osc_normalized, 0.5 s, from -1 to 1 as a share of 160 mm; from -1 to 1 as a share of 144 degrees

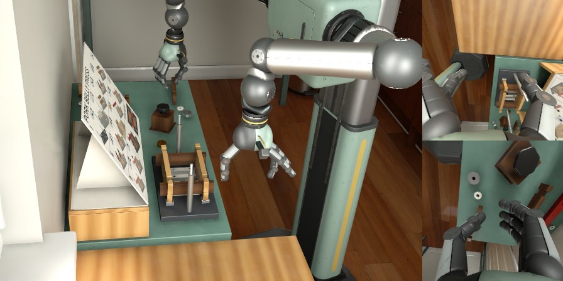R 340 -382 121, 6 -2 -100, 99 11 6, 24, tips 0 -22 145, 23 20 147, 0 20 147, -23 20 147. L 413 308 224, 0 0 -100, 96 -27 0, 96, tips 0 58 145, 23 -102 129, 0 -56 147, -23 -102 129. Base. Camera 1033 1304 1078, -38 -74 -55, -91 42 6

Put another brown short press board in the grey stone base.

[-0.263, -0.455, -0.243, 0.012, -0.007, -0.167, 0.61, 0.000, 0.000, 0.000, 0.000, 0.000, 0.000, 0.000, 0.000, 0.000, 0.000, 0.000, 0.000, -0.001, -0.002, 0.001, 0.000, 0.000, 0.000, -0.53, 0.000, 0.000, 0.000, 0.000, 0.000, 0.000, 0.000, 0.000, 0.000, 0.000, 0.000, 0.000, 0.000, 0.000, 0.000]
